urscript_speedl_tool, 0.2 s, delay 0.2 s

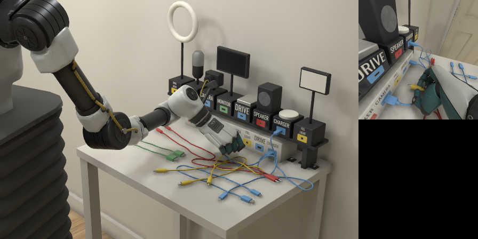R 170 785 1540, 35 87 35, 71 0 -70, 1, tips 18 35 106, 19 56 107, 7 45 63, -10 43 56, -22 42 51. Base. Camera 809, 0 41 91, 100 -1 0

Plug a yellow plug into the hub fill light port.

speedl(in_tool([0.030, -0.001, 0.025, 0.00, 0.00, 0.00]), a=5)
rq_move(255)
set_thumb([-0.001, 0.003, -0.003])
set_index([0.000, -0.004, -0.003])
set_middle([0.000, 0.000, 0.000])
set_ring([0.000, 0.000, 0.000])
set_little([0.000, 0.000, 0.000])
set_base([0.000, 0.000, 0.00])
